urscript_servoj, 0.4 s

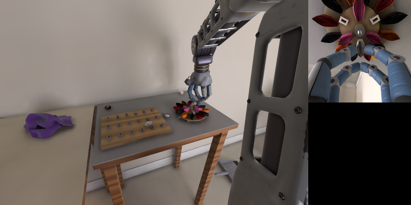R joints 23 12 102 -8 61 -34, 773 -227 68, 4 -15 -99, 97 26 0, 11, tips 18 -11 146, 18 16 146, -18 6 143, -18 -5 143. Torso joints 125. Base. Head -19 28. Camera 327 160 344, 83 -29 -47, -33 -94 0
servoj([0.3986, 0.2128, 1.7723, -0.1386, 1.0633, -0.5979])
rq_move(233)
set_thumb([0.018, -0.011, 0.146])
set_index([0.018, 0.016, 0.146])
set_middle([-0.018, 0.006, 0.143])
set_ring([-0.018, -0.005, 0.143])
set_torso([0.125])
set_base([0.000, 0.000, 0.0000])
set_head([-0.3340, 0.4887])

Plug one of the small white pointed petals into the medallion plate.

servoj([0.4017, 0.2197, 1.7770, -0.1408, 1.0526, -0.5895])
rq_move(255)
set_thumb([0.018, 0.011, 0.135])
set_index([0.018, -0.017, 0.129])
set_middle([-0.018, -0.016, 0.131])
set_ring([-0.018, 0.017, 0.130])
set_base([0.000, 0.000, -0.0002])
